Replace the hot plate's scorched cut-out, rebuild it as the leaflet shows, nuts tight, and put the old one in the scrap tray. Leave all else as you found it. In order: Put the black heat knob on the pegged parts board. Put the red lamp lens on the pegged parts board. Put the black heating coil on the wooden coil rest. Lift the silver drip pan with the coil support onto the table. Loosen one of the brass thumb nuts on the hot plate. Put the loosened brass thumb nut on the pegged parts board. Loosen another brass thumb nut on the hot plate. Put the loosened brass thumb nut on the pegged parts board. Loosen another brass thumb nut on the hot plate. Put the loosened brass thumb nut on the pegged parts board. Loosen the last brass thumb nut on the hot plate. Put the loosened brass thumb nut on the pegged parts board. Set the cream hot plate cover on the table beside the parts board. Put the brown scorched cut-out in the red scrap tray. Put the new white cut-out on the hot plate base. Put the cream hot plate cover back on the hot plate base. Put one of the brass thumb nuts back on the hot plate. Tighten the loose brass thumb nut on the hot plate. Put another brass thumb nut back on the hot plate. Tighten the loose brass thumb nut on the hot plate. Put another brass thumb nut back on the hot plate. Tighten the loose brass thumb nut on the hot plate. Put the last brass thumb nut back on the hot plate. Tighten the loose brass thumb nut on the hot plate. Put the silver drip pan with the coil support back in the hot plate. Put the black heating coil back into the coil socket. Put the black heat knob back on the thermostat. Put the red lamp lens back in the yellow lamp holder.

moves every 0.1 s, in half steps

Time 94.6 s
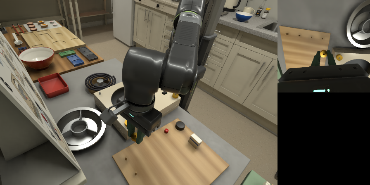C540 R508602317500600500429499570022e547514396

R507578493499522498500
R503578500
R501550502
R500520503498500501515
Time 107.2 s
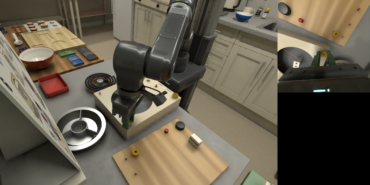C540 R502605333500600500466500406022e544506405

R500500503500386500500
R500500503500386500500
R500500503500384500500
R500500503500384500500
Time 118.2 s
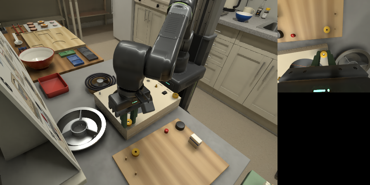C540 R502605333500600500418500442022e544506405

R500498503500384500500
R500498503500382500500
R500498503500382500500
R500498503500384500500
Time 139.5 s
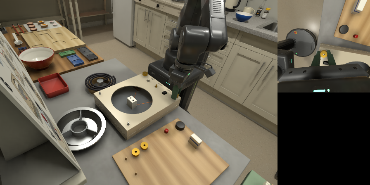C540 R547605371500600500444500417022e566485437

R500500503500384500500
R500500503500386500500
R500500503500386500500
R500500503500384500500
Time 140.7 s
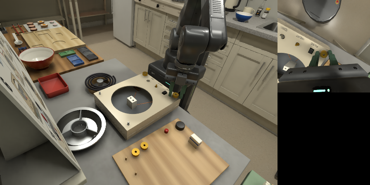C540 R547605371500600500597500475031e566485437

R500498500500508500500
R500498500500548500500
R498500501500590500500
R498500501500610500500
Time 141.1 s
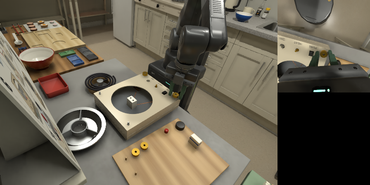C540 R547605371500600500582500443031e566485437

R500498503500614500500
R501498502500616500500
R501498502500616500500
R498500501500614500500
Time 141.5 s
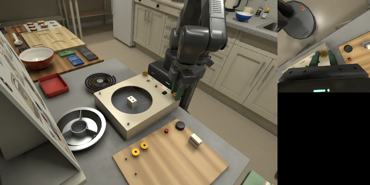C540 R547605371500600500511500401031e566485437

R498500501500614500500
R500498503500616500500
R501498502500616500500
R500498503500614500500
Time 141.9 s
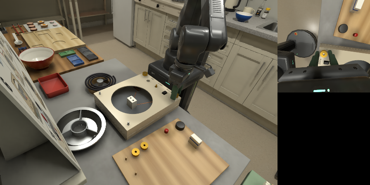C540 R547605371500600500432500427031e566485437

R498500501500614500500
R500500503500614500500
R501498502500616500500
R501498502500616500500
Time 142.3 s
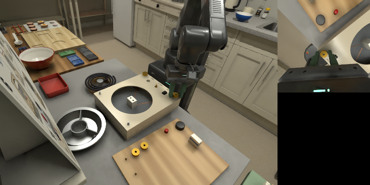C540 R547605371500600500400500503031e566485437

R498498501500614500500
R498500501500614500500
R500500503499614498500
R500498503499614498500
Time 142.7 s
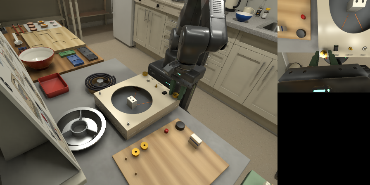C540 R547605371500600500437500577031e566485437

R500498503500616500500
R500498500500616500500
R500500500500606500469
R500500503500568500500
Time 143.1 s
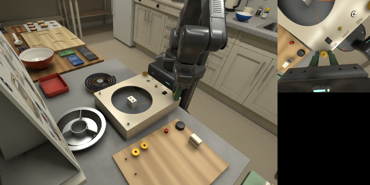C540 R547605371500600500515500599031e566485437

hold
hold
R500498503500492500500
R500498503500454500500
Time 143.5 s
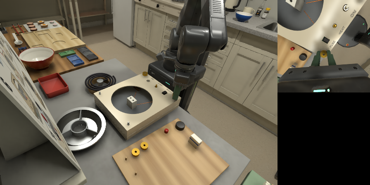C540 R547605371500600500524500597022e566485437

R500498503500414500500
R500498503500396500500
R500498503500392500500
R500498503500392500500
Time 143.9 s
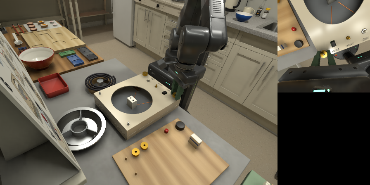C540 R547605371500600500455500589022e566485437

R500498503500392500500
R500498503500390500500
R500498503500390500500
R500498503500392500500
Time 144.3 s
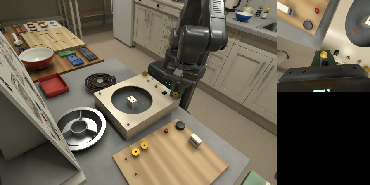C540 R547605371500600500404500528022e566485437

R500498503500392500500
R500498503500392500500
R500498503500392500500
R500498503500390500500
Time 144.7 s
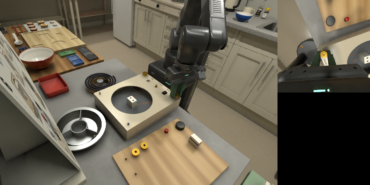C540 R547605371500600500413500451022e566485437

R500498503500390500500
R500498503500392500500
R500498503500392500500
R500498503500392500500
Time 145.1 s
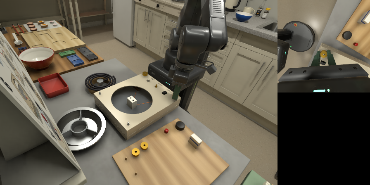C540 R547605371500600500476500403022e566485437

R500500503500392500500
R500500503500390500500
R500498503500398500500
R498494501500436500500
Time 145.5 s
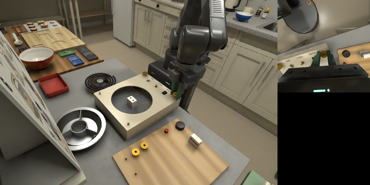C540 R547605371500600500552500415022e566485437

R498492501
hold
R501496502
hold
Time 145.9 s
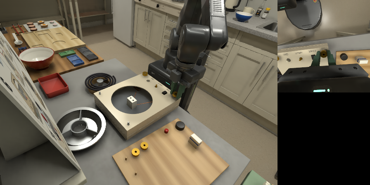C540 R547604371500600500560500420022e566484438

hold
R494476492500518500500
R487458482500540500500
R478466466498568501500
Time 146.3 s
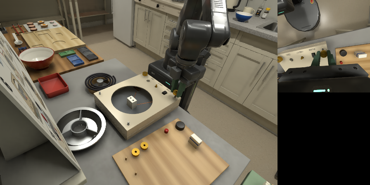C540 R546599369500600500549500413022e566484439

R473486455500592500500
R471498449500604500500
R471500449500606500500
R471498449500606500500
